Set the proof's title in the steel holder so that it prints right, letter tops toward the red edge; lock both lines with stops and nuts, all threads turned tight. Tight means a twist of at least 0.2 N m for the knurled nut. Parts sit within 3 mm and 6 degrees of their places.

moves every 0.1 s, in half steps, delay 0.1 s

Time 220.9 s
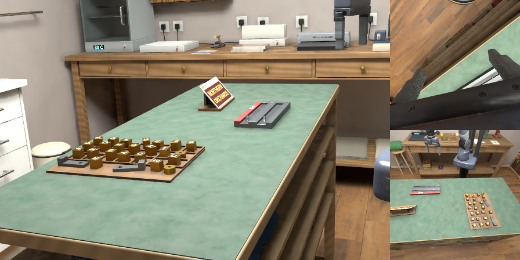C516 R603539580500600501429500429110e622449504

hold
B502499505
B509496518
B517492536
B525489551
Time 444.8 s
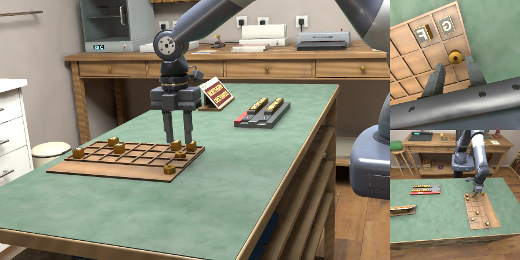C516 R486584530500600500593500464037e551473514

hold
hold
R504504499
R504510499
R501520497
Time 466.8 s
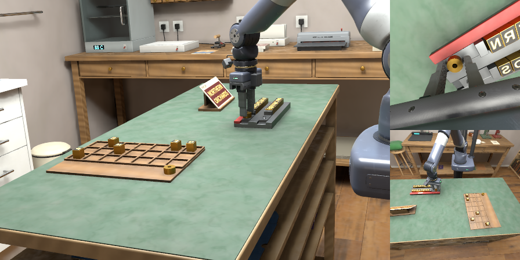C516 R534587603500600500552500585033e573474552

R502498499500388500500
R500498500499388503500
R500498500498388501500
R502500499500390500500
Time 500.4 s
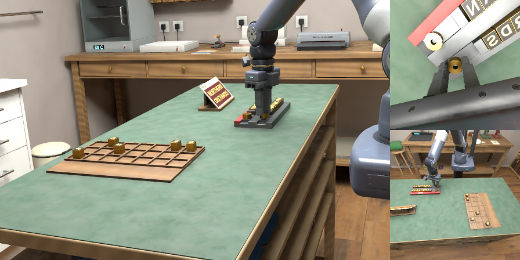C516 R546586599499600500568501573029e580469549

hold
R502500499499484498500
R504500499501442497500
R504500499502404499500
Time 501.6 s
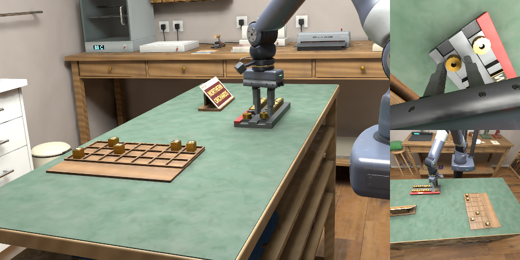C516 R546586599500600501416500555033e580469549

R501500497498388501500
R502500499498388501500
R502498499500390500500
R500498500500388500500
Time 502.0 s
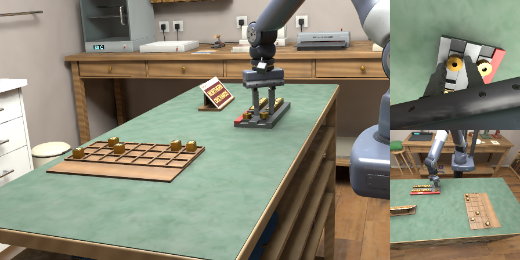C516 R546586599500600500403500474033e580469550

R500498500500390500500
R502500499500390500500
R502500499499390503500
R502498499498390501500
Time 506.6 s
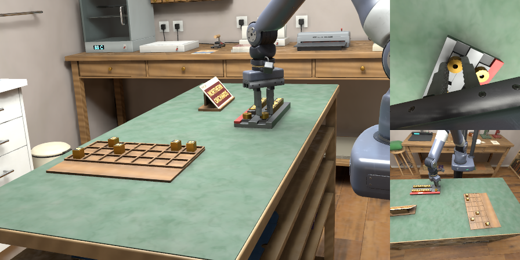C516 R546586598500600498403500474025e580469550

R503500508504612499500
R503500508503612497500
R503500508503610497500
R504500507503612497500
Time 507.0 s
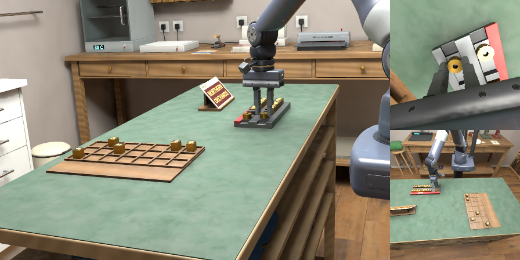C516 R546586598499600499422500563025e580469550

R504500507503614497500
R504500507501612497500
R504500507501612497500
R506500506501612497500
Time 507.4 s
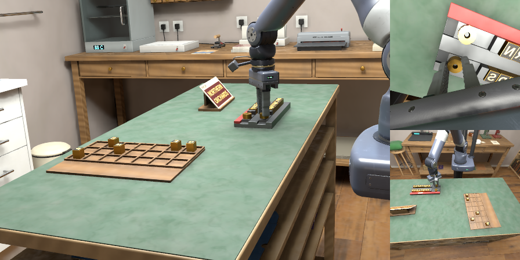C516 R546586599499600500484500599025e580469550

R506500504501612497500
R506500504501606497500
R506500504501566497500
hold
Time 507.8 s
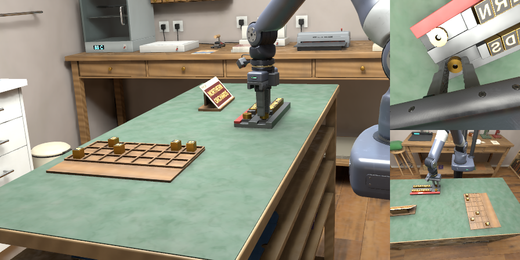C516 R546587599499600500560501580025e580469550

R505500502502504499500
hold
hold
R502498499500500500500
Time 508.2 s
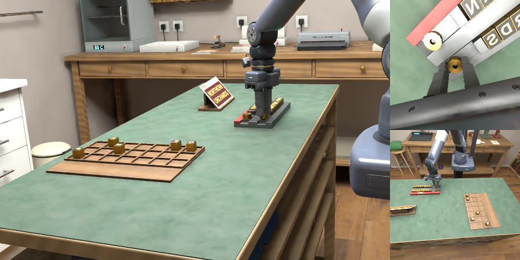C516 R546587599499600500569501572025e580469550

hold
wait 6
R502498499500500500510
R502498499500500500508
hold
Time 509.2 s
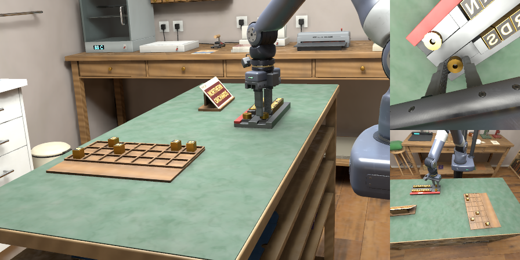C516 R546586599499600500569501572034e580469550

hold
hold
R502500499502472499500
R503500501502426499500
R503500501500398500500
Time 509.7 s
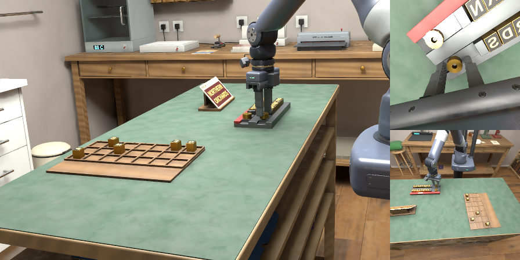C516 R546587599500600500548500588033e580469549

R503500501498390501500
R502500499500390500500
R502498499500388500500
R500498500500388500500
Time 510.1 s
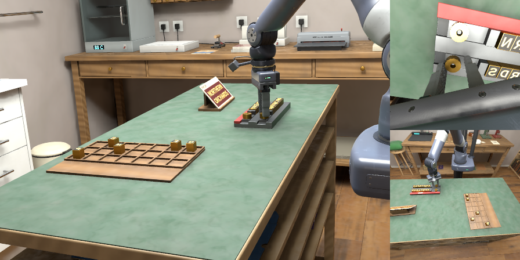C516 R546587599500600500478500598033e580469550

R500498500499390503500
R501500497499390503500
R502498499500388500500
R502498499500390500500
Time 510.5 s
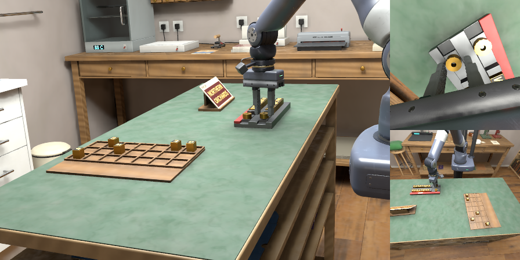C516 R546587599500600500409500541033e580469550

R502498499500386500500
R502500499500388500500
R499500498500390500500
R499500498498388501500
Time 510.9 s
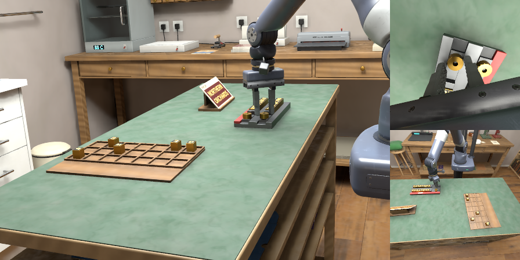C516 R546587599500600500405500468033e580469550

R502498499498390501500
R502498499500390500500
R502498499501388502500
R502500499501390502500
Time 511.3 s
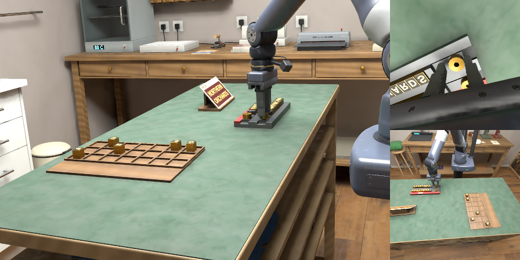C516 R546587599500600500469500405033e580469550

R502500499500390500500
R500498500500388500500
R500498500500388500500
R502498499500390500500
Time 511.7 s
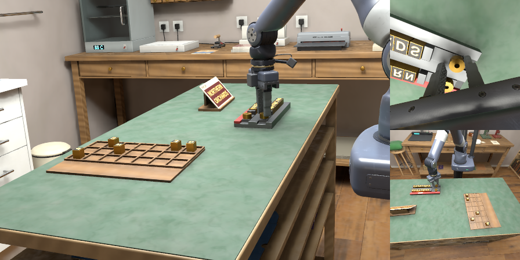C516 R546587600500600500541500409033e580469550

R501500497500390500500
R501500497498386501500
R502498499498390501500
R500498500501392502500
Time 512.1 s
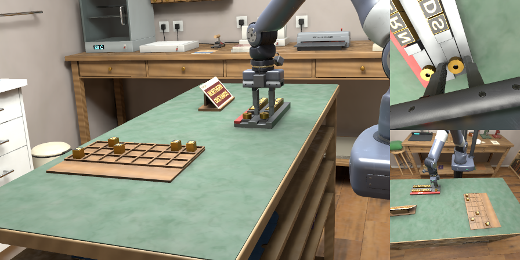C516 R546587599500600500595500468033e580469550

R500498500501390502500
R502500499500418500500
R502500499500460500500
hold
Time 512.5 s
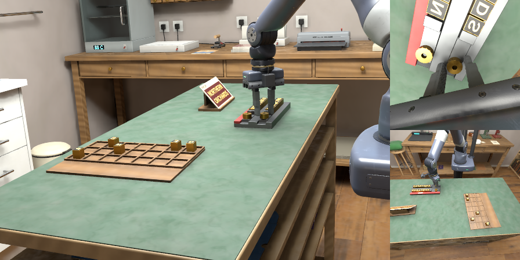C516 R546587600500600500594500535033e580469550

R502498499500500500467
hold
hold
hold
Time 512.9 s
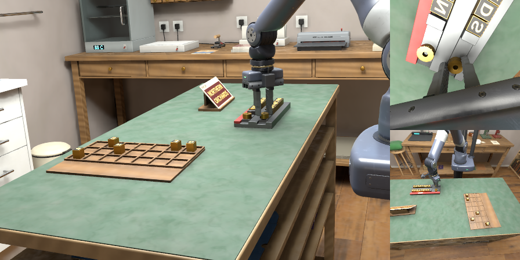C516 R546587599500600500593500536025e579469550

hold
hold
R504498499500546500500
R504498499500594500500
R504498499500612500500
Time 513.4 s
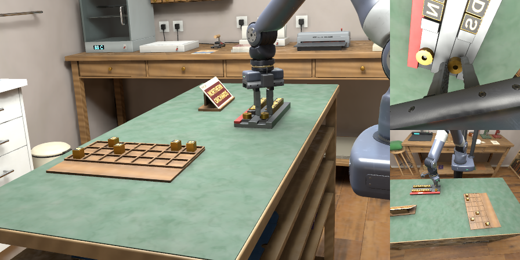C516 R546587599500600500599500513024e580469550

R502498499502610499500
R502498499501612497500
R500498500500612500500
R498498501500610500500
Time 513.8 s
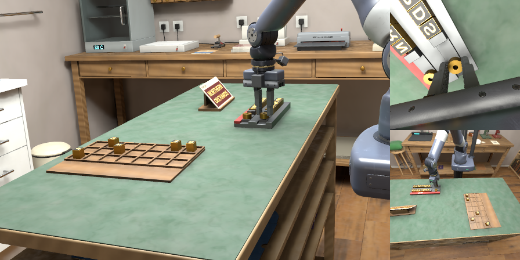C516 R547587599500600500576500435024e580469550

R498498501500612500500
R497498503500610500500
R497498503500610500500
R498498505502610499500
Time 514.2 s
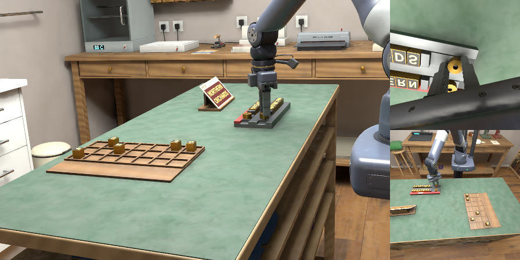C516 R547587599501600500504500400024e580469550

R496498506503612501500
R496498506503612501500
R498498507503610501500
R498498507504612501500
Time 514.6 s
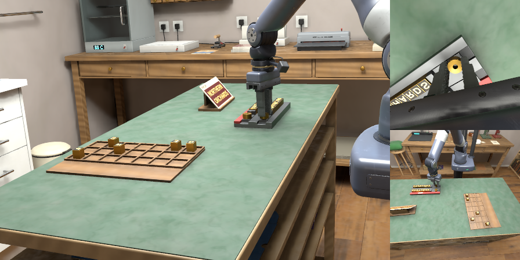C516 R546587598500600499428499430024e580469550

R499498509504612499500
R501498508502612499500
R501498508504610499500
R501498508504610499500
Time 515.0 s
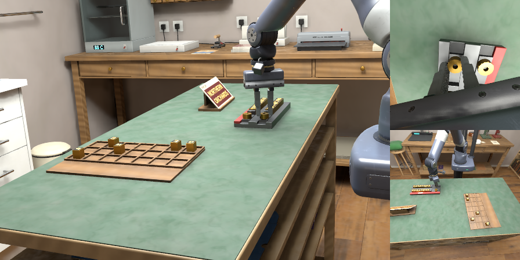C516 R546587598500600499400500507024e580469550

R503498508504610499500
R503498508501610497500
R503498508501610497500
R504500507501612497500
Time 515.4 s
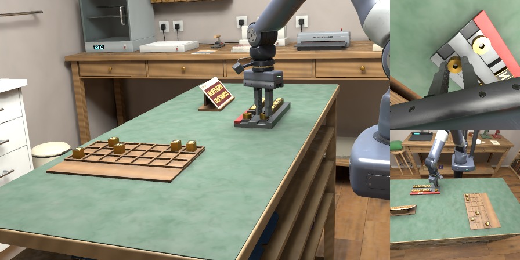C516 R546587598499600499438500579023e580469550

R504500507501608497500
R504500507501610497500
R506500506501612497500
R506500504501610497500
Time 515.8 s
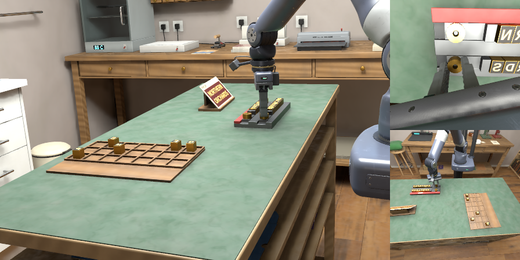C516 R546587599499600499516501599023e580469550

R506500504501604497500
R506500504501566497500
hold
hold
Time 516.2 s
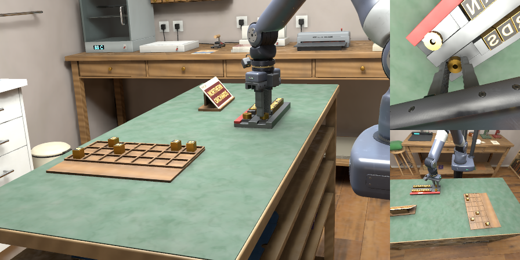C516 R546587599499600500569501572023e580469550

hold
R502500499500500500500
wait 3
R502498499500500500500
hold
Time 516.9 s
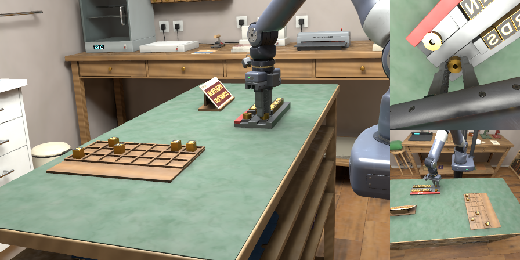C516 R546587599499600500570501572023e580469550

hold
hold
R502498499500500500510
hold
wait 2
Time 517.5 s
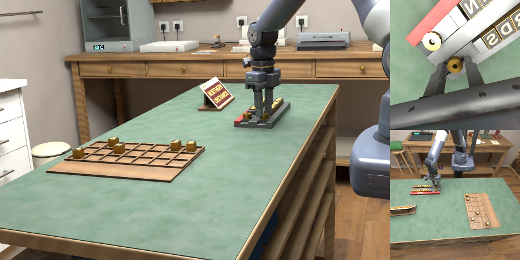C516 R546587599499600500570501572033e580469550

R500500500502488499500
R503500501501448497500
R504500501499408498500
R503498501500392500500
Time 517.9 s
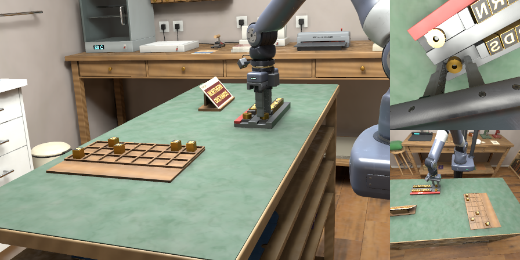C516 R546587599500600500549500587033e579469550

R502498499501388502500
R502498499500390500500
R502500499500390500500
R500500500498390501500
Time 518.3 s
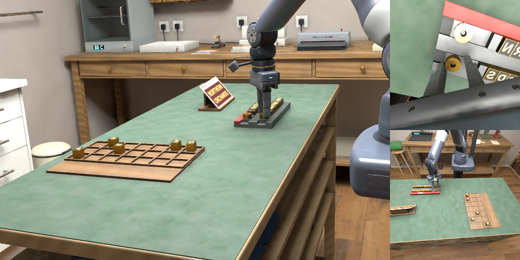C516 R546587599500600501459500591033e579469550

R502500499498388501500
R502498499501390502500
R501498497501390502500
R501498497500390500500
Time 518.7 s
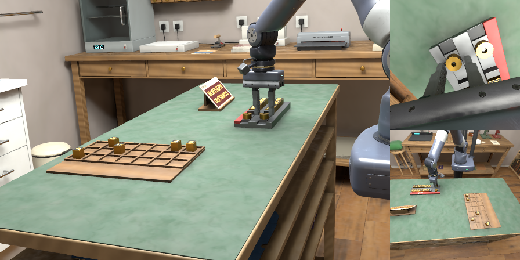C516 R546587599500600500408500540033e580469550

R500500500500390500500
R500500500498390501500
R502498499498390501500
R502498499500390500500
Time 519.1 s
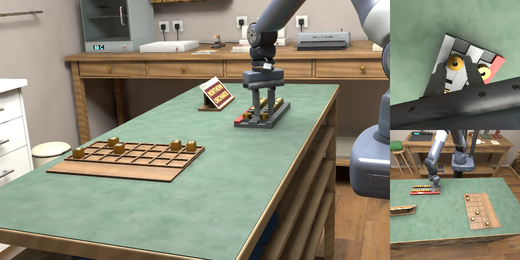C516 R546587599500600500409500459033e580469550

R502498499500390500500
R499500498500388500500
R500500500501388502500
R502500499501390502500
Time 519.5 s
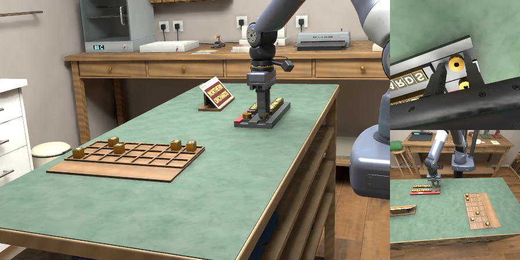C516 R546587599500600500468500405033e579469550

R502498499500388500500
R501498497500388500500
R501498497500388500500
R502498499500388500500
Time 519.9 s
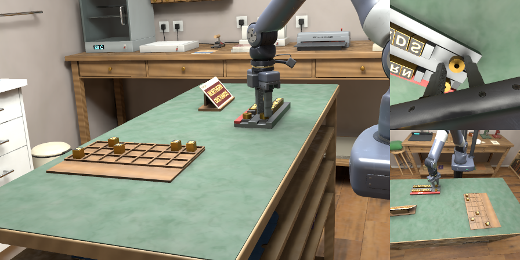C516 R546587599500600500549500413033e580469550

R500498500498390501500
R500500500498388501500
R502500499501388502500
R502500499501388502500
